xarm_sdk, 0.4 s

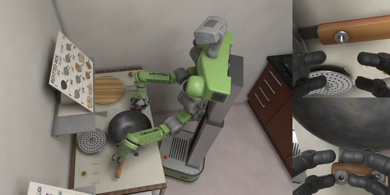R 407 114 106, -8 38 -92, 98 20 0, 6, tips 18 -14 128, 18 8 127, -18 16 129, -18 -16 129. L 423 488 120, 39 -3 -92, 7 100 0, 37, tips 18 27 130, 18 -26 131, -18 -27 131, -18 27 131. Base. Camera 133 952 1327, 16 -61 -78, -96 -29 2
right.set_servo_cartesian([407.3, 114.5, 106.5, 180.0, -22.9, 101.3])
right.set_gripper_position(39)
right.move_thumb(18.3, -13.6, 128.5)
right.move_index(18.4, 8.3, 127.2)
right.move_middle(-18.4, 15.6, 129.4)
right.move_ring(-18.4, -15.8, 129.4)
left.set_servo_cartesian([422.7, 488.5, 119.5, -180.0, 23.0, 176.3])
left.set_gripper_position(247)
left.move_thumb(18.2, 26.5, 130.3)
left.move_index(18.4, -26.2, 130.9)
left.move_middle(-18.4, -26.6, 131.0)
left.move_ring(-18.4, 26.9, 130.6)
base.move(0.0, 0.0, 0.0)

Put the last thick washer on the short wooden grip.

right.set_servo_cartesian([408.0, 115.7, 102.2, 180.0, -22.9, 101.3])
right.set_gripper_position(38)
right.move_thumb(18.3, -13.4, 128.4)
right.move_index(18.4, 8.2, 127.2)
right.move_middle(-18.4, 8.6, 126.3)
right.move_ring(-18.4, -8.9, 126.2)
left.set_servo_cartesian([422.7, 488.6, 119.4, -180.0, 23.0, 176.3])
left.move_thumb(18.1, 27.3, 130.3)
left.move_index(18.4, -25.8, 130.7)
left.move_middle(-18.4, -26.5, 131.1)
left.move_ring(-18.4, 26.2, 131.3)
